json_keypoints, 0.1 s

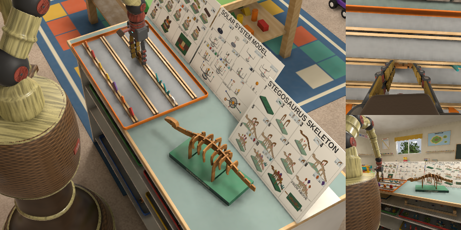R 328 541 37, 0 0 -100, 68 -73 0, 55. Camera 743 -1068 1466, -11 67 -74, 99 16 -1
{"arm": {"points": [327.9, 541.8, 157.5, 302.7, 568.8, 37.3, 353.3, 513.9, 37.6]}}

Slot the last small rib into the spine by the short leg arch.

{"arm": {"points": [328.1, 541.9, 166.3, 306.6, 564.8, 46.2, 349.9, 517.9, 46.4]}}
